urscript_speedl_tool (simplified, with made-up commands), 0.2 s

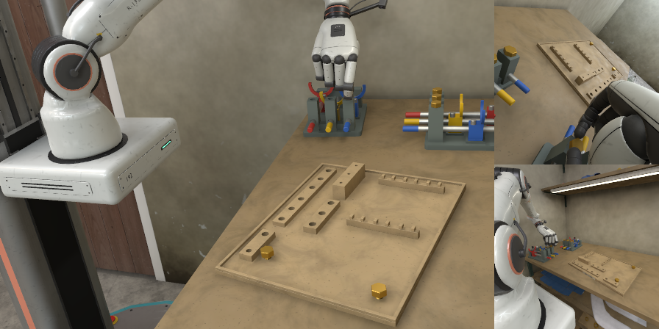R 197 443 1266, -1 100 -1, -20 -1 -98, 8, tips 25 45 155, 25 85 158, 9 64 89, -14 60 80, -31 60 72. Base. Camera 541, -6 42 90, 99 13 0

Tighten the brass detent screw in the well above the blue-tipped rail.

speedl(in_tool([0.005, 0.005, -0.001, 0.02, 0.00, -1.73]), a=5)
rq_move(233)
set_thumb([-0.003, -0.018, 0.002])
set_index([-0.003, 0.023, -0.001])
set_middle([0.000, -0.003, 0.013])
set_ring([0.000, -0.006, 0.008])
set_little([0.000, 0.000, 0.000])
set_base([0.000, 0.000, 0.00])
